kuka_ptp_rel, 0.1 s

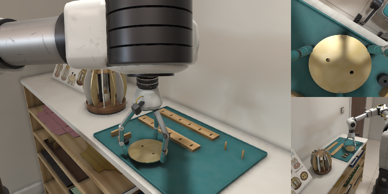R joints 111 60 -122 112 -88 72 135, 443 -253 32, 0 0 -100, -6 100 0, 116, tips 0 -63 199, 56 33 199, -56 33 200. Torso joints 343. Base. Camera 59 -778 478, 54 75 -39, 81 -58 -1

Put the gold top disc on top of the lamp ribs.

GRIP(99.7)
SET_thumb({thumb_x 0.0, thumb_y 10.6, thumb_z -0.6})
SET_index({index_x -13.7, index_y -7.5, index_z -1.1})
SET_middle({middle_x 13.0, middle_y -7.9, middle_z -1.1})
